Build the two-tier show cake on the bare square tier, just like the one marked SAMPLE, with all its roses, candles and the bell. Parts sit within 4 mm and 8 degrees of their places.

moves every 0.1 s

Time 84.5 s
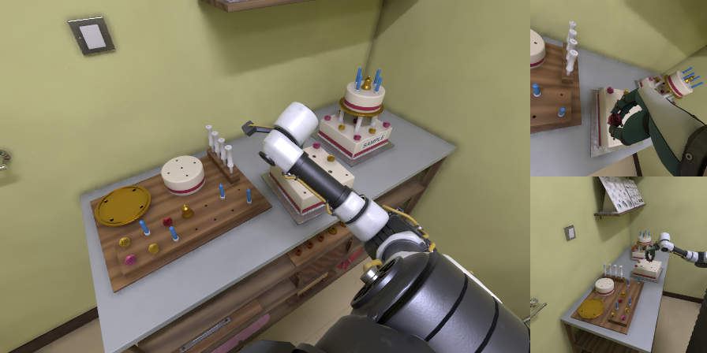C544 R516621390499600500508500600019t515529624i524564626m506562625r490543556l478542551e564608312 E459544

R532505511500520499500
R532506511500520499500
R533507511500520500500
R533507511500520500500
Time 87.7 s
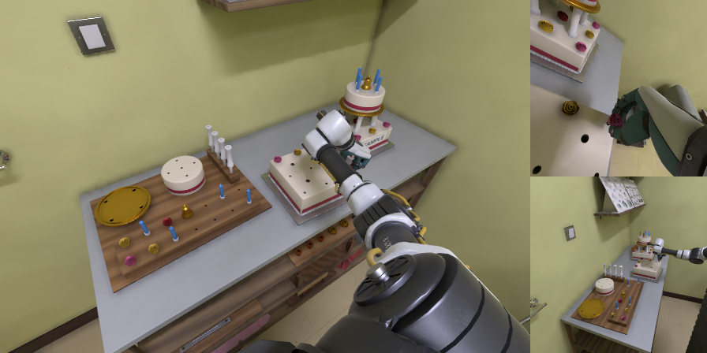C544 R572645409501600501595499530019t515528624i524563625m506561625r490543556l478542551e559602320 E459544

R499504498
R499504498
R500504498
R500504499
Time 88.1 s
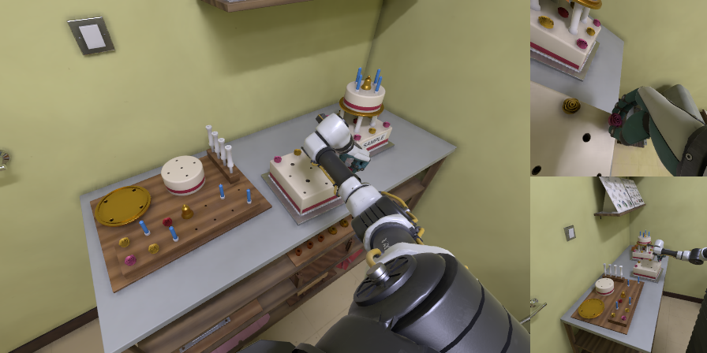C544 R572648409501600500595499530019t515528624i524563625m506561625r490543556l478542551e558603320 E459544

R500504499
R499504499
R499503498
R499502498
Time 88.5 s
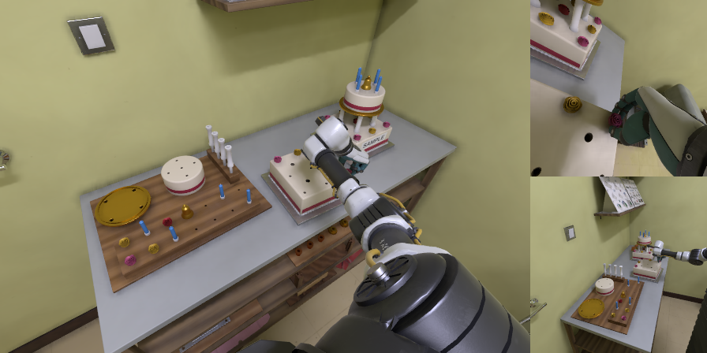C544 R572650409501600501595499530019t515528624i524563625m506561625r490543556l478542551e557604320 E459544

hold
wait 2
Rt500507499i499496499m500496499
Rt500501500i500499500m500499500
Rt500498500i500502500m500502500
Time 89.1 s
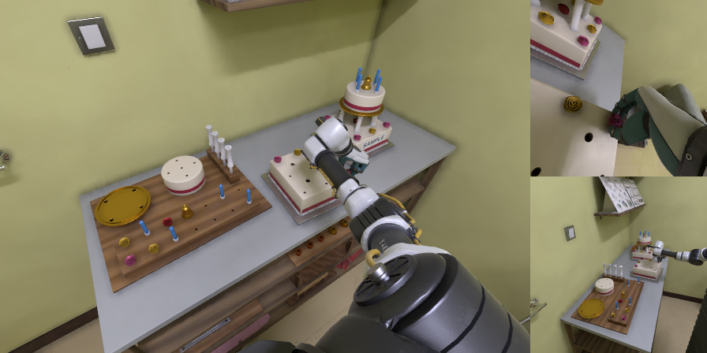C544 R572650409501600501595499530020t515527625i524564625m506561626r490543556l478542551e557604320 E459544

Rt500496500i500504500m500504500
Rt500493500i500508500m500510500r500499502l500499501
Ri500507500m500510500r500496503l501497503
Rt500494500i500504500m500506500r500499505l500498505
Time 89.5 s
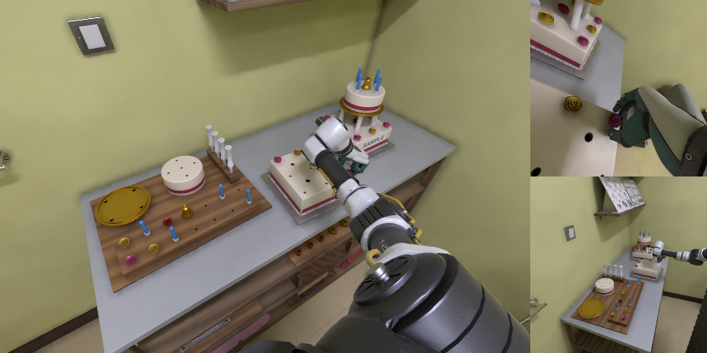C544 R572650409501600501595499530033t515522625i524571625m506570626r490542557l478540552e557604320 E459544

Rr500499504
R500493499r499501505l500500502
R500483499r500499505l500501503
R498470498500499500500i500502500m500502500
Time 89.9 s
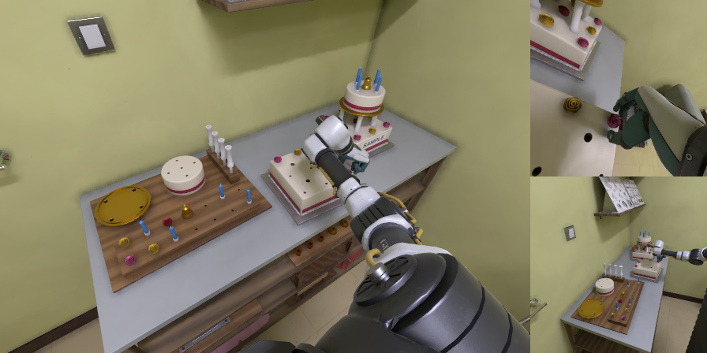C544 R572648409501600501595499531038t515519625i524572625m506572626r490541563l478539556e558603320 E459544

R493457495500496500500t500501500r500500502
R484453491500492500500r500500501l501500501
R474457486500486500500
R466467482500482500500
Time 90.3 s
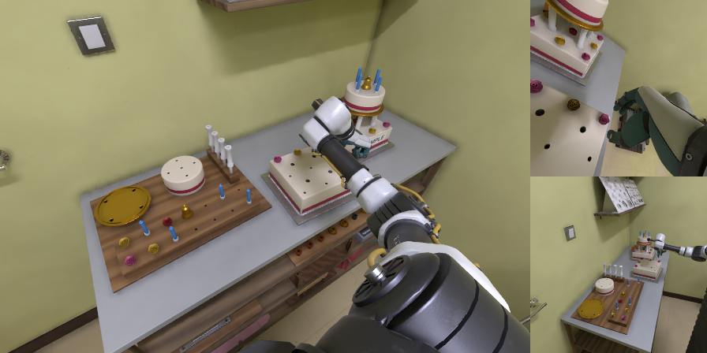C544 R566631407501600501591498541039t515519625i524574625m507574626r490540566l479540558e566599319 E459544

R461477481499480500500l500499501
R460486481499479500500
R459492482499479501500
R460495483500479501500
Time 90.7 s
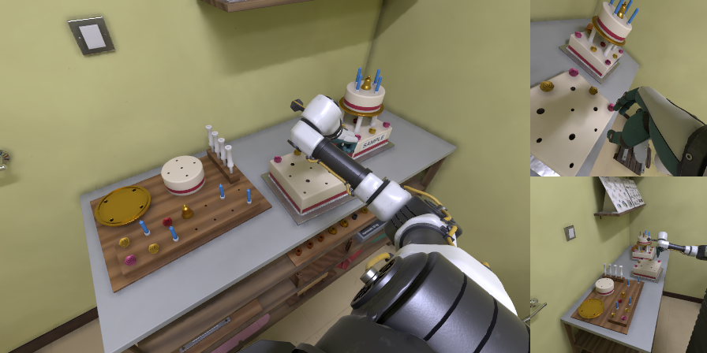C544 R551625400502600501576498565039t515520625i524574625m507574626r490540566l478539559e572599315 E459544

R460497484500479501500
R460499484499479500500
R460501485499479500500
R459502485500479501500
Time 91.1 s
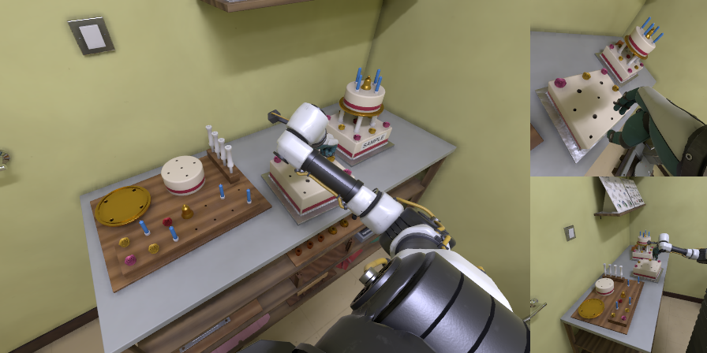C544 R535625393501600501554499584039t515520625i524574625m507574626r490540566l478539559e569605312 E459544

R459503486500480501500
R459505486500480500500
R459505486500480500500
R459506486500479500500
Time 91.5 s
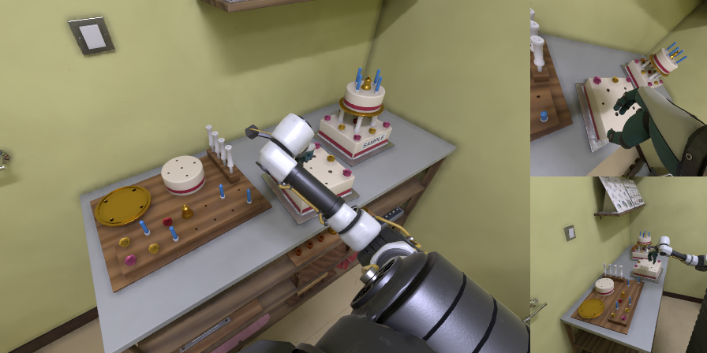C544 R519627388501600501528499596039t515520625i524574625m507574626r490540566l478539559e559614308 E459544

R459507487500479500500
R458508488500479501500
R458508488500480501500
R459508488500480500500
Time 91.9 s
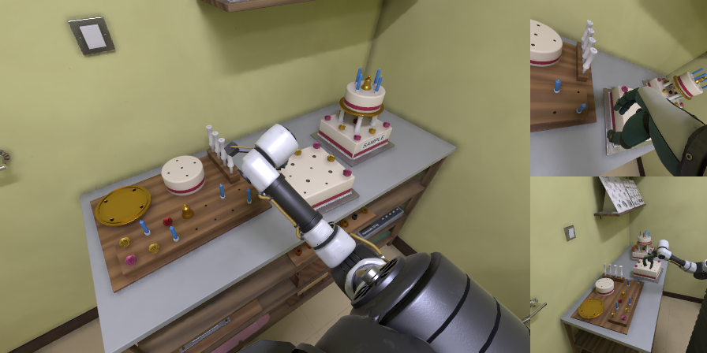C544 R502631383500600501499499600039t515520625i524574625m507574626r490540566l478539559e546622303 E459544

R459509489500479500500
R459510489500479500500
R459510489500480500500
R459511489500480500500
